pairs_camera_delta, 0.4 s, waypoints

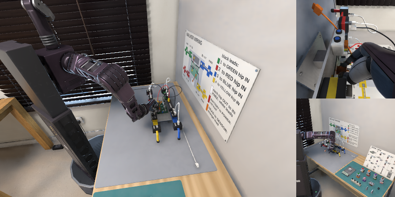R 65 67 843, 82 35 46, 1 -80 61, 3, tips 10 29 104, 13 52 106, 6 38 53, -8 36 47, -18 35 42. Base. Camera 646, -8 -80 -60

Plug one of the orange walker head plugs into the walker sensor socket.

position x=+1 y=-1 z=+0 rotation rx=+0.0 ry=-0.2 rz=+0.3 grip=+4 thumb thumb_x=+0 thumb_y=-3 thumb_z=+0 index index_x=-1 index_y=+3 index_z=+0 middle middle_x=+0 middle_y=+0 middle_z=+0 ring ring_x=+0 ring_y=+0 ring_z=+0 little little_x=+0 little_y=-1 little_z=+1 | base forward=+0 left=+0 turn_left=+0.0
